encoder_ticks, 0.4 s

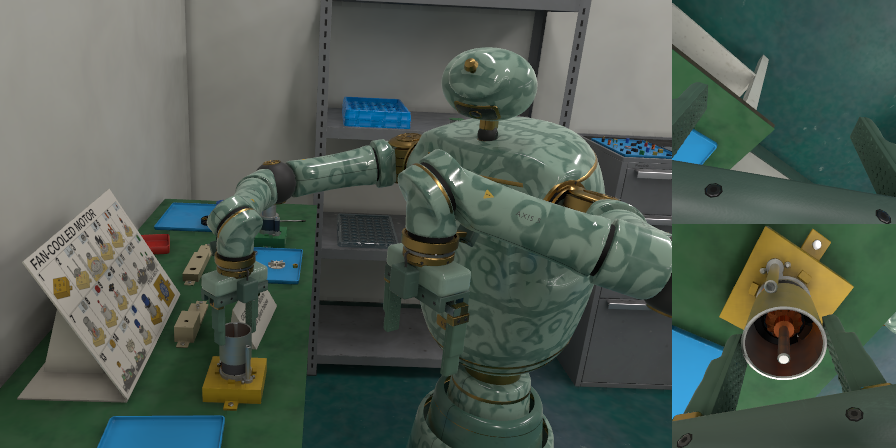R joints 94 19 -83 77 -137 113 95, 582 -93 117, 0 -1 -100, -97 -25 0, 58. L joints 117 58 -86 108 148 -129 98, 480 287 269, 0 0 -100, 0 100 0, 110. Torso joints 233. Base. Camera 946 814 672, -50 -80 -33, -86 51 5
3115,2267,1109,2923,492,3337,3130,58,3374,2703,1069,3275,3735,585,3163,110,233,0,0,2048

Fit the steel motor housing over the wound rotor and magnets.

3102,2266,1107,2919,489,3325,3133,52,3375,2703,1069,3275,3735,586,3163,110,233,0,0,2048
